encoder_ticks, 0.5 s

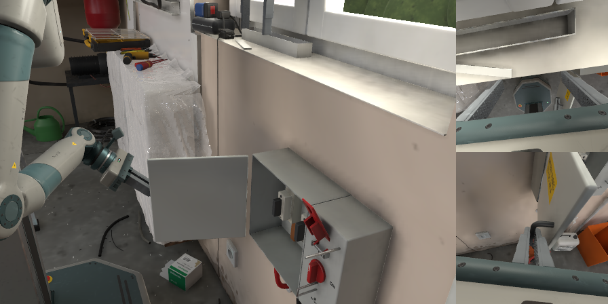R joints -20 32 -55 128 -51 -83 85, 316 -222 807, 74 -27 -62, -35 -94 -1, 10. L joints 97 0 -81 67 93 -101 67, 655 -84 1222, 0 0 -100, 0 -100 0, 128. Torso joints 842. Camera 135 -1107 1369, 35 83 -43, 92 -39 1
1820,2416,1424,3505,1467,1102,3011,10,3155,2050,1127,2806,3107,897,2815,128,842

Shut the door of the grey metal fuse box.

1758,2581,1470,3530,1497,1169,3123,0,3155,2049,1127,2804,3107,896,2813,128,841
